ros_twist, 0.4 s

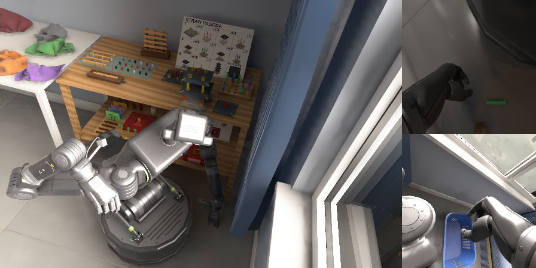R 208 -337 900, 0 0 -100, 100 8 0, 23, tips 15 20 125, 15 73 125, 7 44 74, -10 40 66, -22 39 59. L 269 281 94, -31 50 -81, -41 70 59, 0, tips 9 -40 124, 18 -62 107, 6 -43 74, -12 -72 109, -33 -113 96. Base. Camera 707 -605 1757, -39 60 -70, 79 61 8

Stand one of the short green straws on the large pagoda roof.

right_twist: {linear: {x: 0.000, y: 0.001, z: 0.000}, angular: {x: 0.00, y: 0.00, z: 0.00}}
right_gripper: {position: 0.023}
right_thumb: {thumb_x: 0.000, thumb_y: 0.000, thumb_z: 0.000}
right_index: {index_x: 0.000, index_y: 0.000, index_z: 0.000}
right_middle: {middle_x: 0.000, middle_y: 0.000, middle_z: 0.000}
right_ring: {ring_x: 0.000, ring_y: 0.000, ring_z: 0.000}
right_little: {little_x: 0.000, little_y: 0.000, little_z: 0.000}
left_twist: {linear: {x: -0.112, y: 0.164, z: -0.034}, angular: {x: 0.11, y: 0.22, z: -0.59}}
left_gripper: {position: 0.000}
left_thumb: {thumb_x: 0.000, thumb_y: 0.000, thumb_z: 0.000}
left_index: {index_x: 0.000, index_y: 0.000, index_z: 0.000}
left_middle: {middle_x: 0.000, middle_y: 0.000, middle_z: 0.000}
left_ring: {ring_x: 0.000, ring_y: -0.010, ring_z: 0.011}
left_little: {little_x: -0.002, little_y: -0.003, little_z: -0.002}
cmd_vel: {linear: {x: 0.000, y: 0.000}, angular: {z: 0.000}}
